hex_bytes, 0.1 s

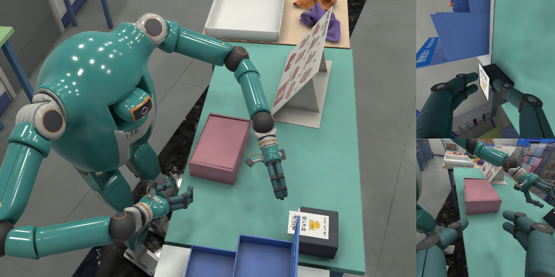R -150 992 685, 53 40 75, 85 -19 -50, 61, tips 0 -40 145, 12 38 147, -12 38 146. L 157 1037 686, 17 38 -91, 14 90 40, 26, tips 0 22 145, 12 -21 147, -12 -21 146. Base. Camera 1139, -5 75 66, 100 6 0

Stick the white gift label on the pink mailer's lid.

80080080080080080084C80080080080080080080080080080A83085580C7F2806CAA800800800800800800800800800800800800
